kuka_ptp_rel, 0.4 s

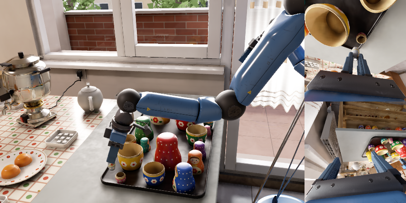R joints 23 -9 141 35 -109 -44, 408 -224 230, 47 39 -79, -64 77 0, 94. L joints 42 25 78 2 -83 -4, 517 601 102, 28 21 -94, -61 79 0, 17. Torso joints 690. Base. Camera -122 1113 676, 59 -69 -42, -77 -63 -5

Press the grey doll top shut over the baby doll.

R: PTP_REL {A1 0.23, A2 -0.06, A3 0.04, A4 0.15, A5 -0.05, A6 -0.14}
L: PTP_REL {A1 -0.66, A2 -3.69, A3 6.39, A4 -4.72, A5 -2.50, A6 13.36}
L: GRIP(0.3)
